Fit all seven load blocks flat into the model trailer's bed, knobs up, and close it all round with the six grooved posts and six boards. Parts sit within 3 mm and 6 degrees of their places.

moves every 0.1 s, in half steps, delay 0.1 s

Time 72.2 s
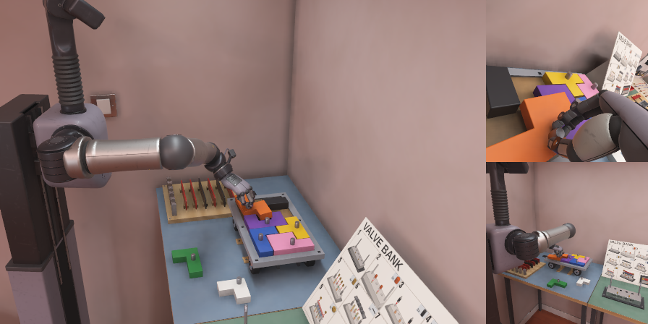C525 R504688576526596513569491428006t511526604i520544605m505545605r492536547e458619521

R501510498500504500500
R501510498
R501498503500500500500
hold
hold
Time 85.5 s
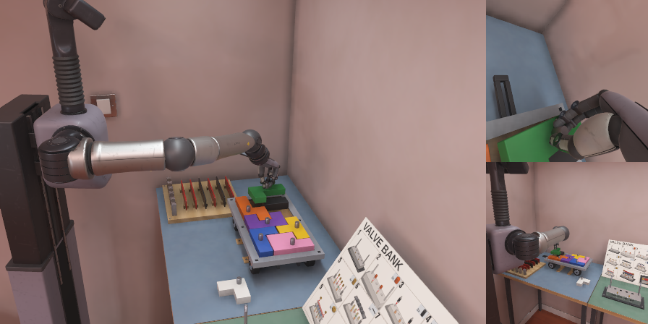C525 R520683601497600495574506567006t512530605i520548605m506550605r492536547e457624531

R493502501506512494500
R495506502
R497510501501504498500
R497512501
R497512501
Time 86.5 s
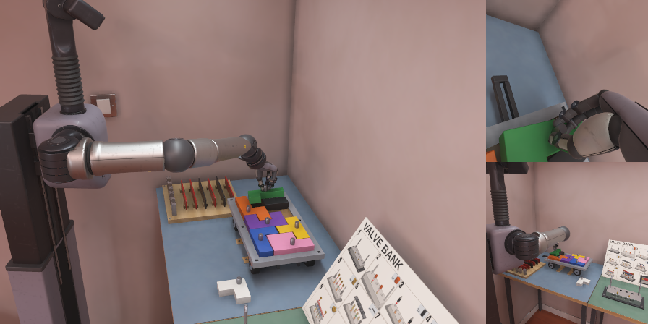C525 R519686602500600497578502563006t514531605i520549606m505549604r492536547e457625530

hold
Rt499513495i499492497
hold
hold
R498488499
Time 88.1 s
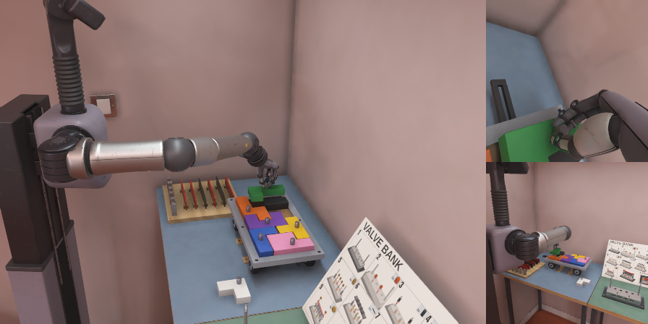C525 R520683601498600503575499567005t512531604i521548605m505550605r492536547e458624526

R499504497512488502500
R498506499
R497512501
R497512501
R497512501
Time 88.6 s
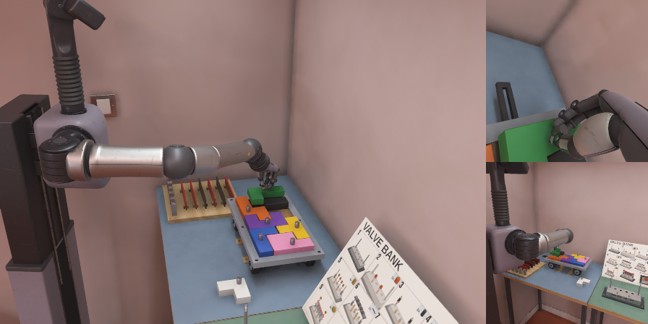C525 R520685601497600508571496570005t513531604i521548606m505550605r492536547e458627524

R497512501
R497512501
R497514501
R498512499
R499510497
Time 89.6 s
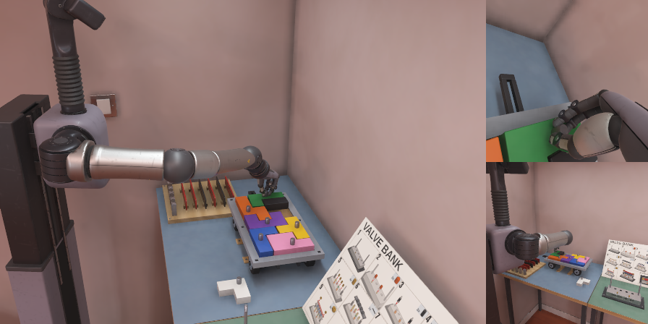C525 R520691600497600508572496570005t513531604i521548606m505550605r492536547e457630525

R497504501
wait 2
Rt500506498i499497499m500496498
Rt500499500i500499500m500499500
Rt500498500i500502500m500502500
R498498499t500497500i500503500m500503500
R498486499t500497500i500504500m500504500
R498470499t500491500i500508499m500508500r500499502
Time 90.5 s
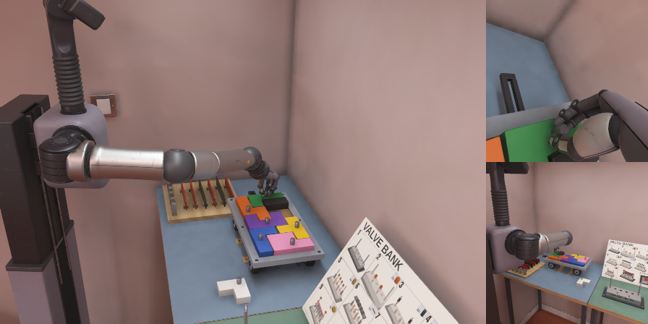C525 R520691600497600508572497570012t513528604i521552606m505553605r492536547e457630525

R496448491500504500500i499508499m500508500r500499504e502470479
R491436479500508500500i499505500m500504500r500499504e503458461
R481438447498522499500r500499505e498440431
R473450415498534499500m500499500r500499505e491432407
R466464394498542499500t499500500e481430395
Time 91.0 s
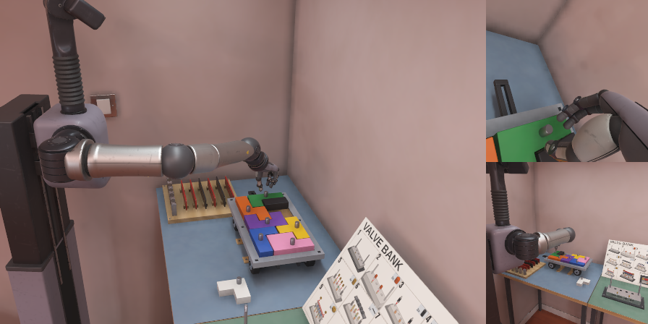C525 R518681595498600508577497564026t513520604i520559605m505559605r492534552e457620515

R463472383498546499500e475442398
R463478383497546501500e470452407
R463482383497548501500e465464409
R463484383497548501500e462474414
R463486383497548501500
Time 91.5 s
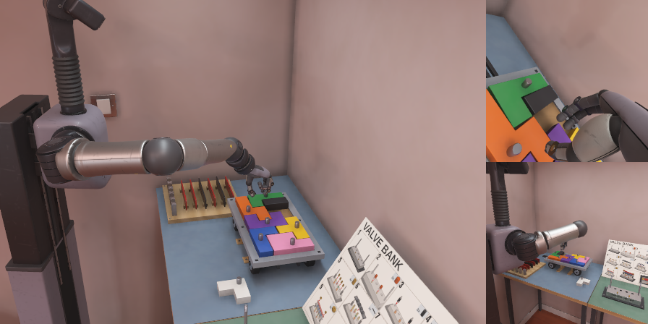C525 R511675570501600507594497535025t512520604i520559605m505558605r492534555e451610494

R463488383496548503500
R463490383496548503500
R463492383496548503500
R463492383496548503500e446498431
R465494384496548503500
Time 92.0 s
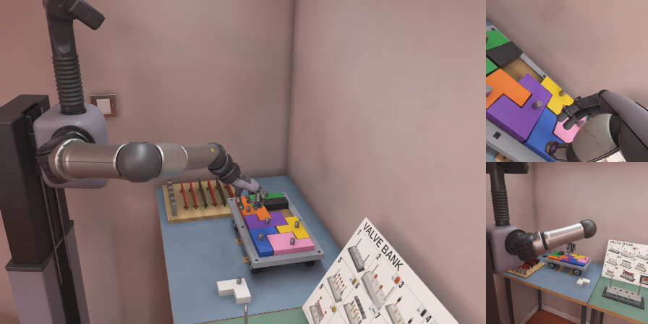C525 R503673544503600505600497500025t512520604i520559605m505558605r492534555e440607478

R465494384496548503500
R465496384496548503500
R465496384498548504500
R465498384498548504500
R465498384496548503500e436520450
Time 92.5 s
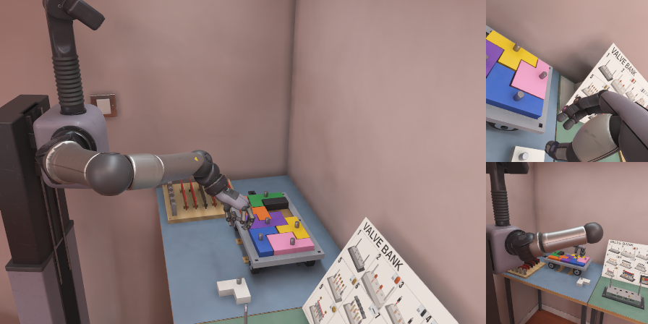C525 R496672519502600503594499465025t512520604i520559605m505558605r492534555e427608465

R463500383496546503500
R465500384496546503500
R465502384499548502500
R464504385499548502500
R465508384499548502500
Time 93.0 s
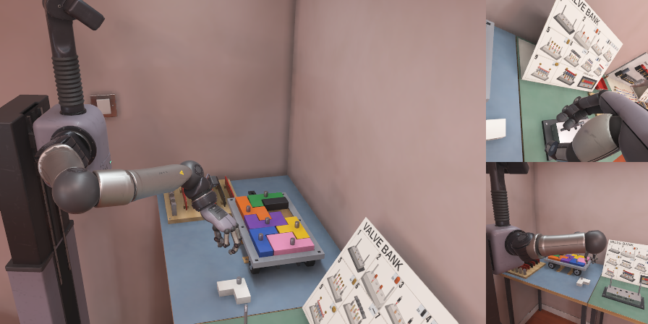C525 R488672493502600501576500435025t512520604i520559605m505558605r492534555e413613456

R465510386498546504500
R468516394498544504500
R472520408498538504500
R479524432499528502500
R486522458497518501500
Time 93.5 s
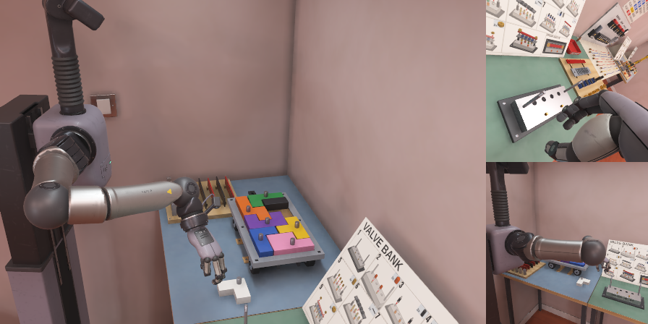C525 R481676470500600501551501414025t512520604i520559605m505558605r492534555e403618453

R492514480
hold
R500500500
R501500503500500500500
hold
B500501501
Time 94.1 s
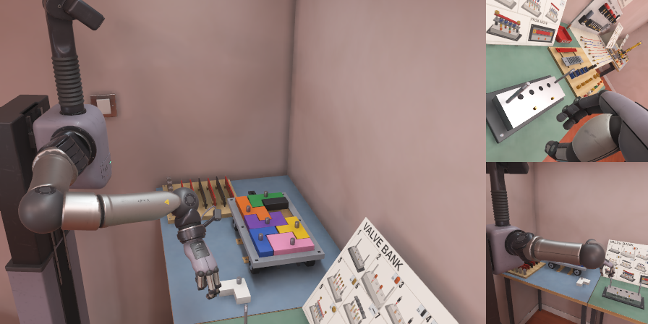C525 R480678466500600500546500411025t512520604i520559605m505558605r492534555e403619452

B499505510
B498513527
B496521545
B494528557
B493530562
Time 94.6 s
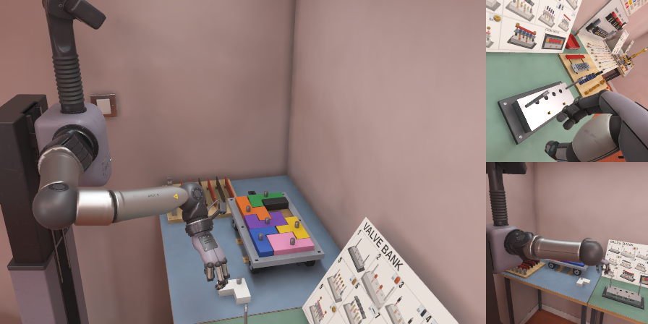C525 R487678482500600500554500416025t512520604i520559605m505558605r492534555e414618465

B494528559
R497498498 B495523548
B497515531
hold
hold
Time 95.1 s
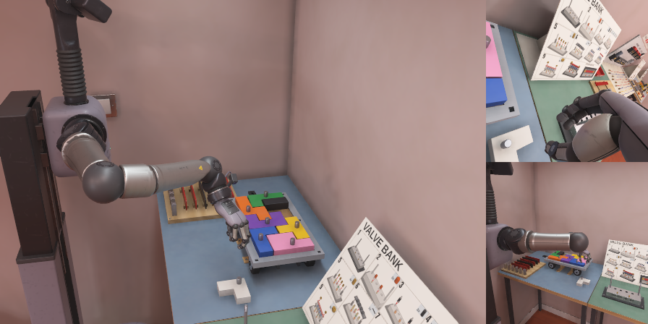C525 R496678515500600500568500426025t512520604i520559605m505558605r492534555e425619482

hold
hold
hold
R499506507
R500520503
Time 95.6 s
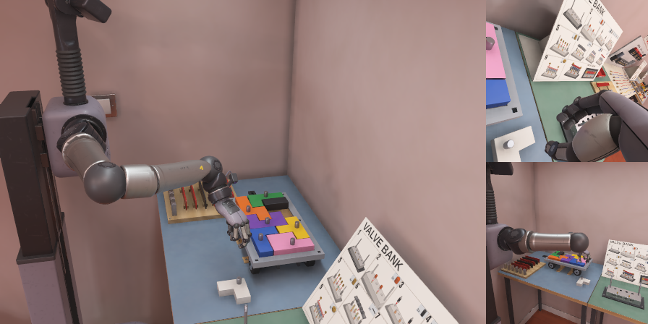C525 R496678514500600500567500426025t512520604i520559605m505558605r492534555e425619481

R502546504
R502568507
R502588510
R505596510
R503592508
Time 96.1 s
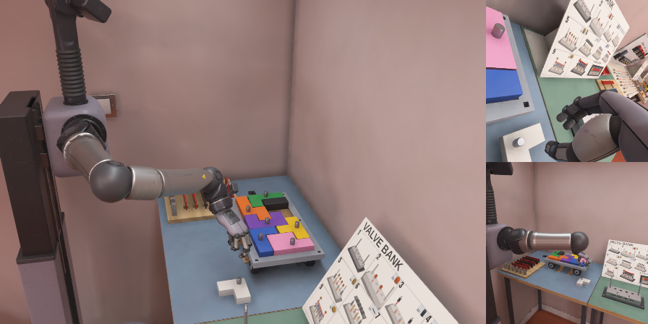C525 R497691515500600500567500426025t512520604i520559605m505558605r492534555e430619484

R502578507
R499556504
R499536501
R499518501
hold
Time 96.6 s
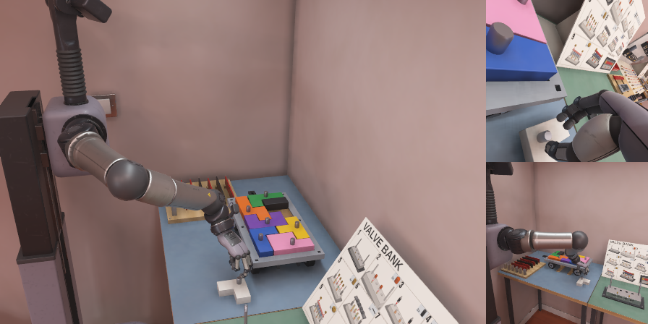C525 R498705515500600500567500426025t512520604i520559605m505558605r492534555e436621488

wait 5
R500498503
hold
hold
hold
R500510500499498499500
R499522499t500504500i500495500m500496500
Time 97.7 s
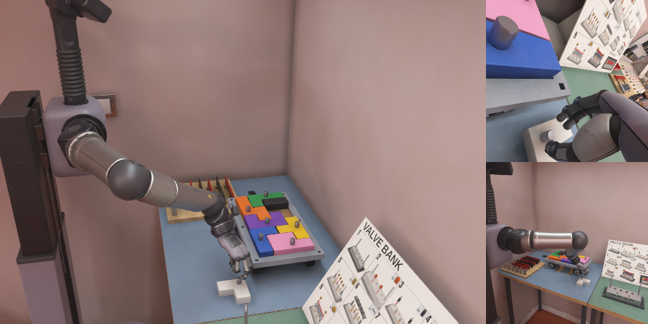C525 R498706516500600500568500426025t512520604i520559605m505558605r492534555e436621488

R499530499t500505500i500494500m500495500
R500528500m500495500
R499520501t500502500m500499500
R499512501t501506499i499496499m500497499r500500499
Rt500501500i499498500m500499500r500500501
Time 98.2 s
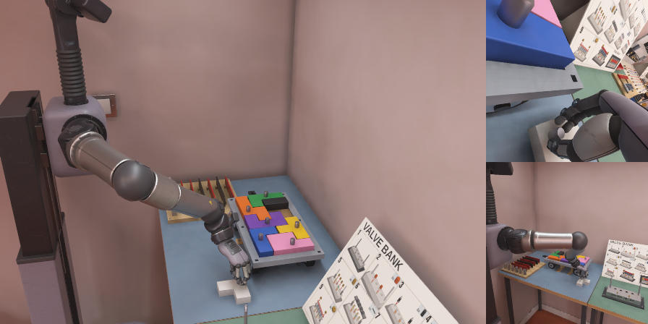C525 R498711515500600499568499427014t513526604i520552605m505553605r492534555e438622490

Rt501505498i499497499m500496499r500500499
Rt500499500i500501500m500500501r500500501
Ri501496500m500496500
Rt500497501i501501500m500496500
Rm500495500
Rt500501500i499499500m500499500
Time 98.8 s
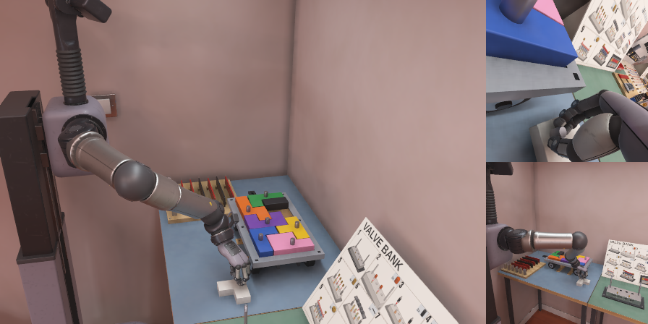C525 R498711515500600499568499427011t513525604i520551605m505548606r492534556e438622490

Rt500506499i499496500m500498499r500500499
Rr500500497
R499492501t500506498i500496499
R499478501t500507498m500496498
R499452501t500508498i499496499r500500498
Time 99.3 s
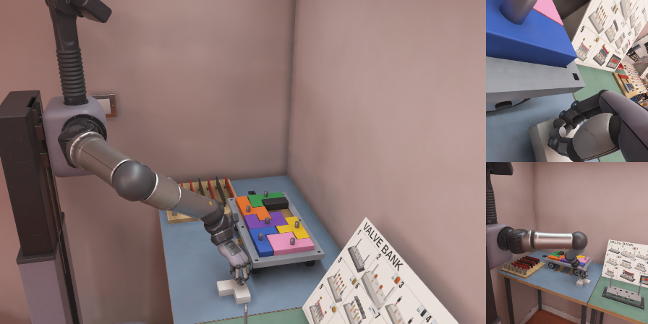C525 R498710515500600500568499427007t513528604i520548605m506548605r492534553e438622490

R499420501m499495498r500500498e466490474
R503394508t501509497i499495498m499495497r500500498
R509380519t501510497m499494497r500500498
R518386539t501511496i499494498m500494497r500500498
R531398564499500501500t501512496r500500498
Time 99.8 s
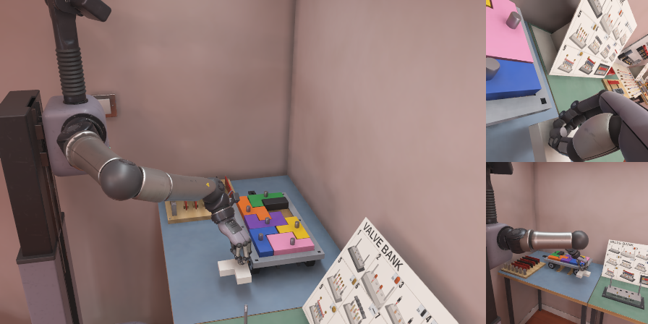C525 R499690518501600500568499427006t513528604i520547605m505548605r492534550e432618486

R543418586m500493497r500501498
R553436601497500503500
R557454610
R560468615
R558480617499500501500r500501499
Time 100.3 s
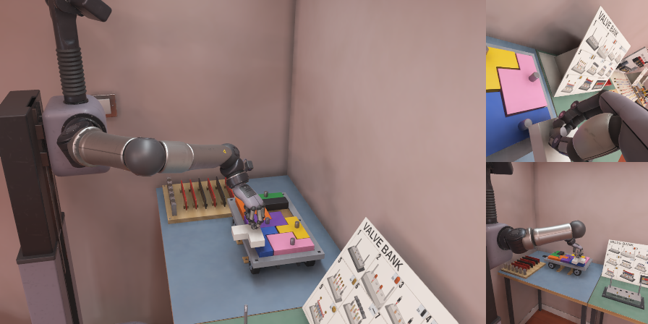C525 R510677538499600498568499427006t513528604i520547605m505548605r492535548e447609501

R560488618497500500500e565498612
R560494618497500500500
R560500618
R558506617499500501500
R558514617
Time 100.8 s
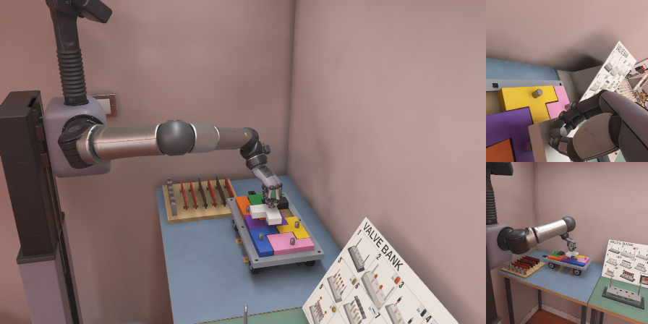C525 R525676566497600497568499426006t513528604i520547605m505548605r492536547e460610527

R554520610
R549524597499500499500
R538524576
R525522550
R512516528
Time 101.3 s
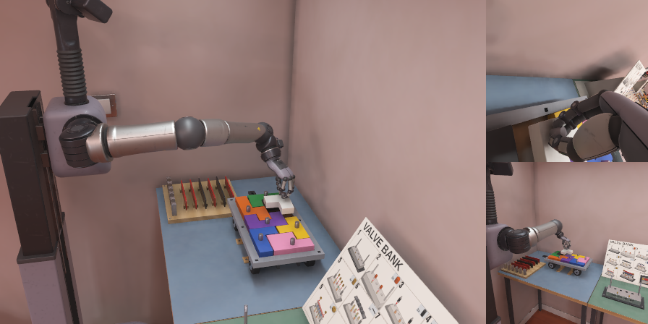C525 R534681583497600496568499426006t513528604i520547605m505548605r492536547e462619553

hold
hold
Ri498493497
hold
hold
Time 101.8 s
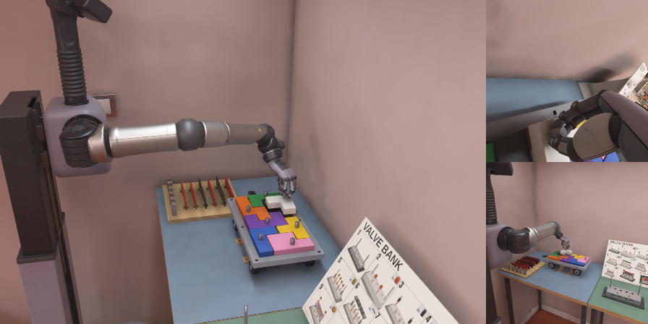C525 R534683584498600496568499426006t513528604i519547605m505547605r492536547e462621555

R499498499496498499500
R500500500490492499500
R500502500487490499500
R500506500490492499500
R497508500
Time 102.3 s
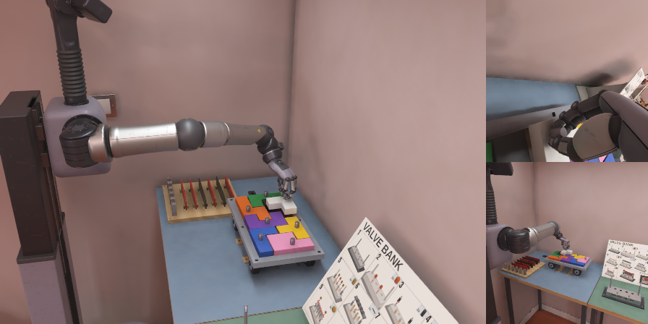C525 R535683584498599490571494430006t513528604i519547605m505547605r492536547e462621557

R497510500
R497510500
R499512501
R499512501
R499512501e501516501
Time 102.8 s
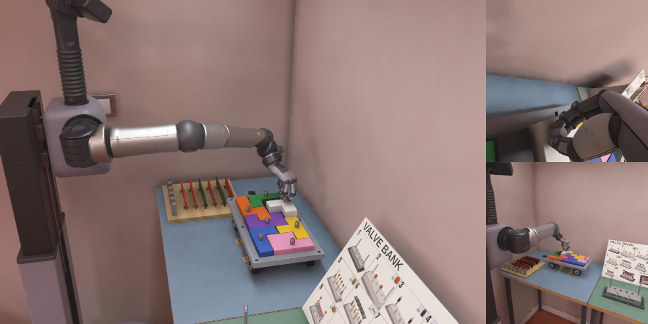C525 R535686583498599490571494430006t513528604i519547605m505547605r492536547e462623558

R497512500
R494512500
R493510499
R493508499
R496508499
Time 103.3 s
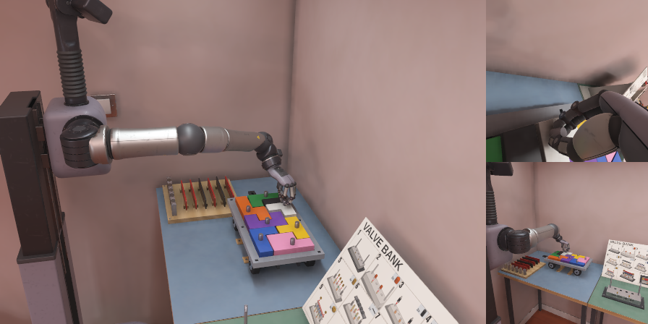C525 R534689583499599490571494430006t513528604i519547605m505547605r492536547e462625557

R497506500
R499506501
R497504503
hold
hold
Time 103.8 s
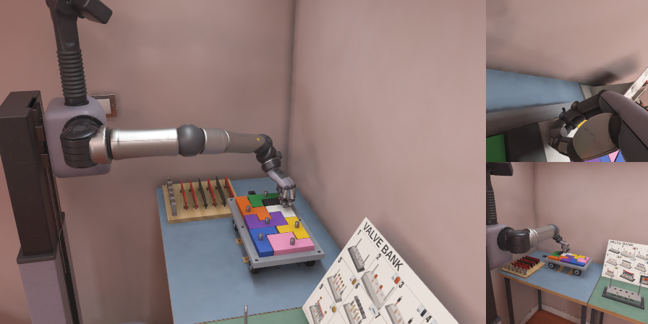C525 R534691583499599490571494430006t513528604i519547605m505547605r492536547e462626557

R497500500t500508497i499496498m500496498
Rt500502500i500499500m500499500
Rt500499500i500501500m500501500
R497498500t500498500i500502500m500502500
R497490500t500497500i500503500m500503500
R497480500t500496500i500505500m500505500
R499462501t500494500i500509500m500508500r500499504
R499450501t500496500i500507500
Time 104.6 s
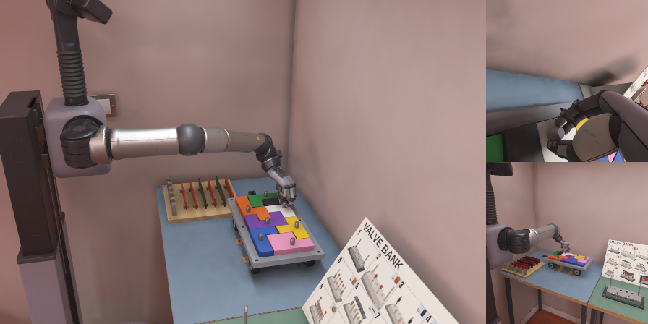C525 R534688583498599489571494430018t513523604i520554605m505554605r492535548e462624557

R499450501r500500505
R497462500r500499505
hold
hold
Rr500500501
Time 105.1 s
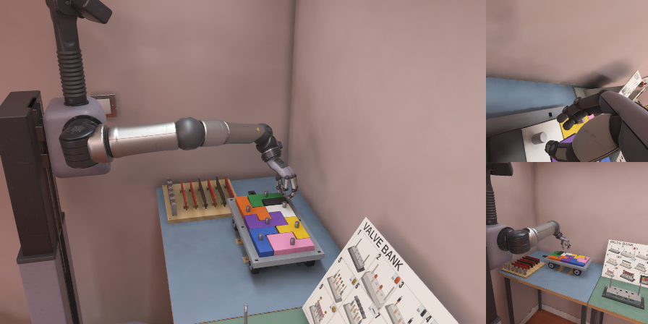C525 R534681583499599490571494430025t513521604i520558605m505558605r492534555e462620555

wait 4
R496498502
hold
hold
hold
Rt500499501i500502501
Rt500493502i499509502m499493495
Rt500482501i497520501m499484482
Rt500475499i496526498m500480467
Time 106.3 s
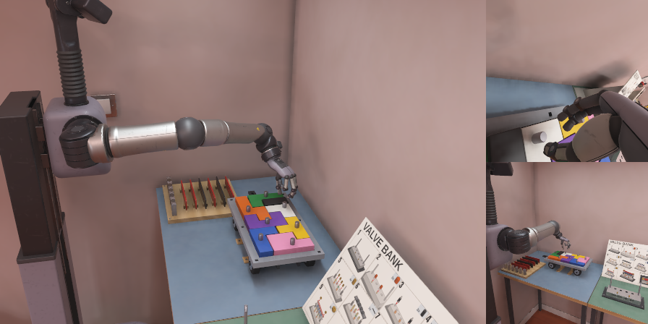C525 R534681583499599489571494430033t512513606i519568607m505549598r492534555e462620555

Rt500476498i495521497m500487466
Ri495512497m501495480
Rm501499492
Ri499501500m500500496
hold
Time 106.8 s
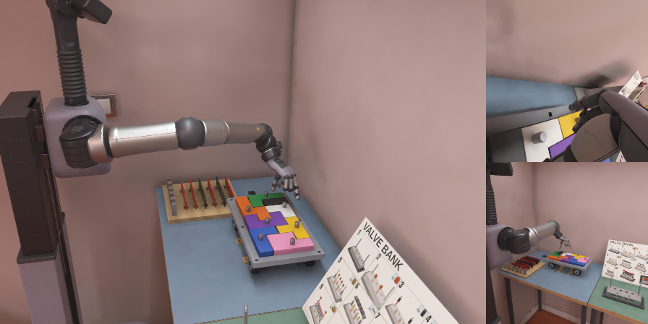C525 R534681583499599490571494430060t512490603i512589604m505536565r492534555e462620555

R493492502t500513501i500492501
R485484505500496500500t500516501i500485501m500500499
R464478510500490500500t500514501i500485501e503472462
R433478517503480500500t500512500i500487500e502456436
R403484525503470500500t500513500i500487500e499452425
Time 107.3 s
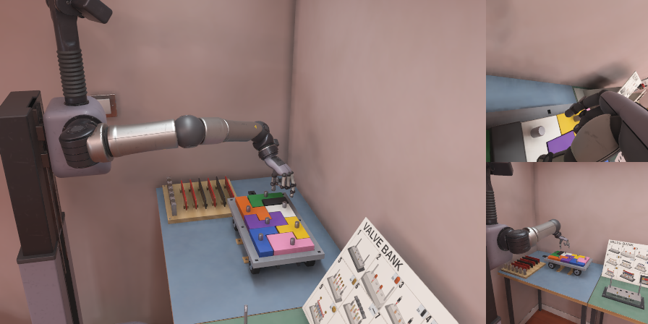C525 R529679585499599490575494434035t512507605i513572605m505536563r492534555e462615550

R384494529503464500500t500512500i500488500e494454429
R375504532504462501500t500500499i500499500e492464441
R372510532504462501500t500504499i500495499m500500499r500500499e493474452
R372514532503462503500t500502500i500496500r500500501e493482463
R374516533503462503500e495488476
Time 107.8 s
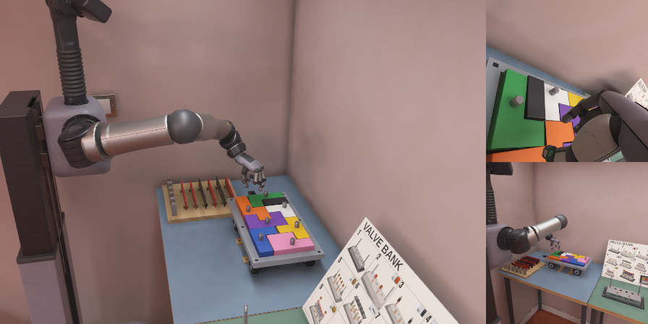C525 R504679591502600493590495456019t513517604i513561605m505536562r492534555e461608537

R374520533503462503500i500500501m500500501r500500501e497492486
R374522533504462504500t500505499i500495499m500501500r500500499e498496496
R375526532504462504500t500502500i500499500m500500501r500500499e500500506
R377528533504462504500t500504499i500495499m500501500e502504515
R378530532503464503500t500499500i500501500m500500501e505510527
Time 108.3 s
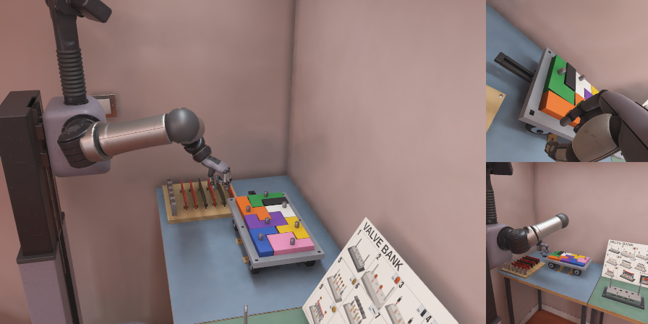C525 R477684598502600496599497484014t513520604i513558605m505536562r492534555e461607537

R378532532503464503500t500499500r500500501e506516538
R379536530503464503500t500499501e507522545
R381540531503464503500e508528553
R389544528503466503500
R402546526503470503500
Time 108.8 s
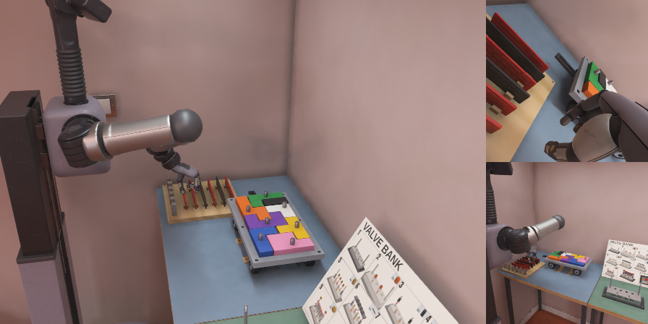C525 R452693605501600499599499510015t513520605i513558605m505537563r492534556e462612547

R427542520503476503500
R452536513
R478526507500492503500
R492514503
R497504500
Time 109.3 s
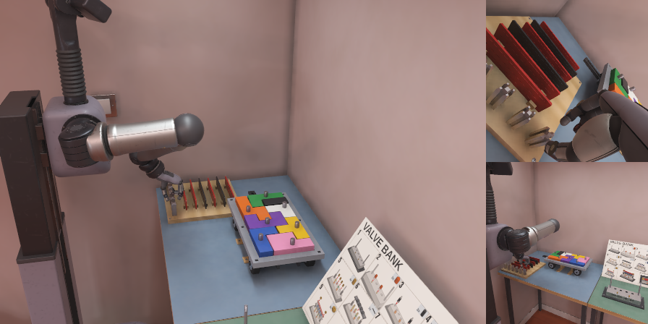C525 R442700607500600500598500522015t513520605i513558605m505537563r492534556e462617554

R497500500500500500500
hold
hold
R501514501
R501526501t500504500i500497501
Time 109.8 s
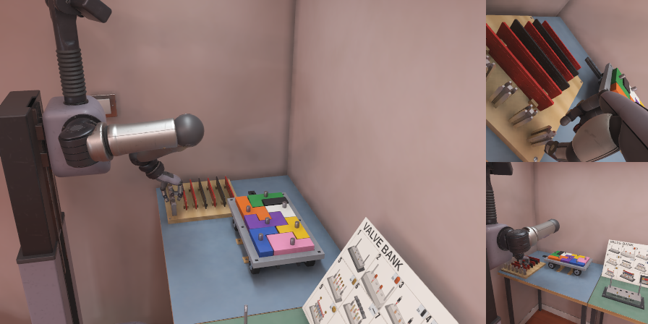C525 R441700607500600500598500522015t513520605i513558605m505537563r492534556e462618555

R501536501
R499534501t500502500i500498500
R499526501t500507499i500495499m500500499r500500499
R500516500501502499500t500501500i500498500
hold
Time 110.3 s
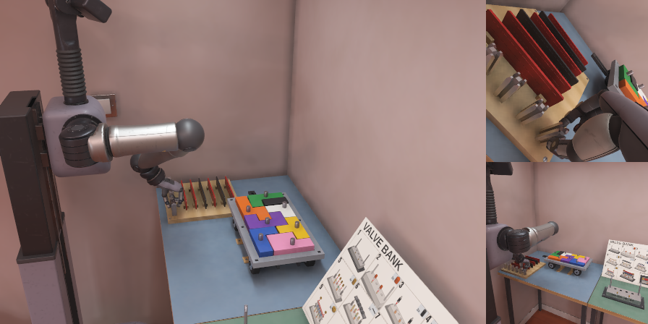C525 R442707607500600500598500521007t513526605i513554606m505537562r492534555e462622557

R500502500
hold
Rt500505500i500494500r500500501
Ri500493500
Rt500506500i501493500
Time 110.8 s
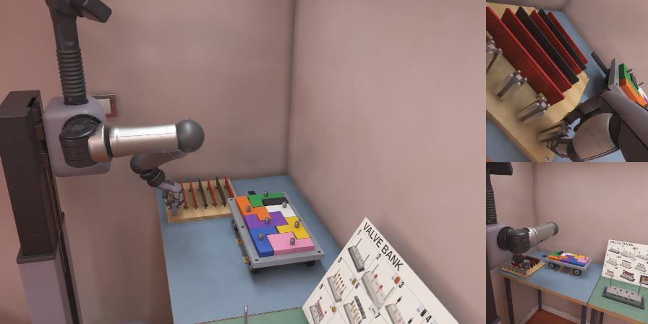C525 R442707607500600500598500521005t513526605i513552606m505537562r492534556e462622557

Rt500504498i501495498
Rt501510497i502490496m500500498r500500498
Rt501514495i502486494m500500497
R499496501t501512496i501489496r500500497
R499486501t501508498i501494498m500500497
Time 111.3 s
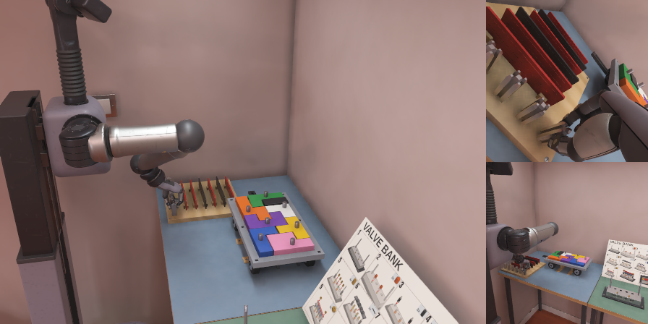C525 R442707607500600500598500521003t512527605i513549605m505537559r492534554e462622557

R500472500t501506498i501495498r500500498
R511454491m500500497r500500498
R526442481r500500498e502452450
R554438463r500500498e501440414
R579442445e494436386
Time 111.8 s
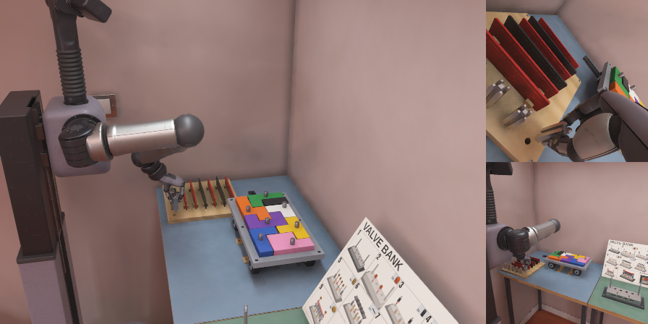C525 R446698605500600500598500521004t513527604i513550605m505537556r492534551e462614549

R595446433e484436368
R602452428r500501499e471444369
R603456427t501508498i501493498m500500499e461454371
R605460425t501509498i501491498m500501498e454464381
R605462425t501510497i501490497r500501499e451474392
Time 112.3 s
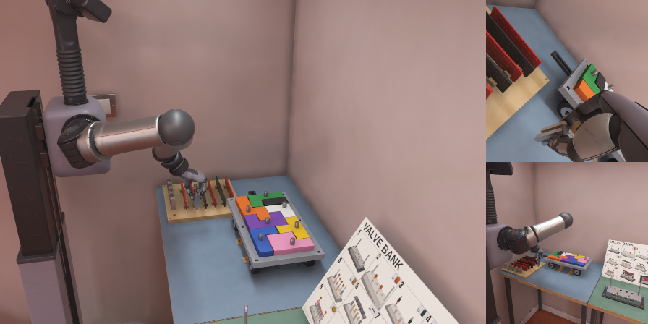C525 R468688589500600500598500521004t513527604i513551606m505537555r492535549e456603522

R606464424499500499500t502511497i502488496m500501498r500501498
R608466425t501512496i502487495
R608466425t501513496
R606470427
R608472425
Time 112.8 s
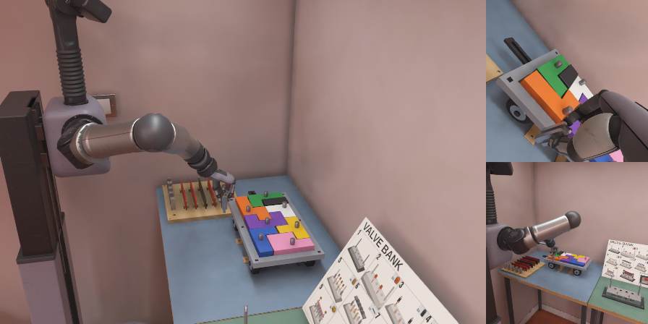C525 R491681573500600500598500521004t513527604i513549605m505538553r492536547e447600505

R608474425t502513496
R608474425
R608478425
R609478424e504510498
R609482424
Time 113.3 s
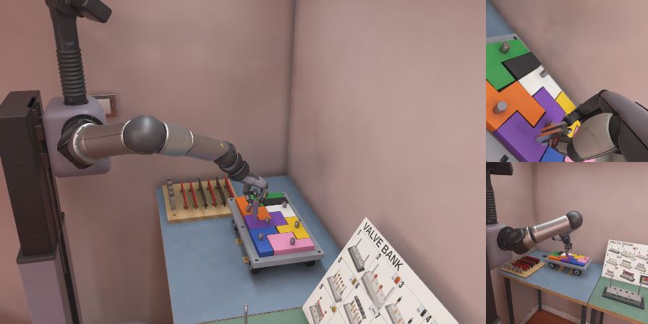C525 R514676556500600500598500521004t513527604i513549605m505538553r492536547e444600502

R609484424
R609490424
R609494424
R609502424
R608510425
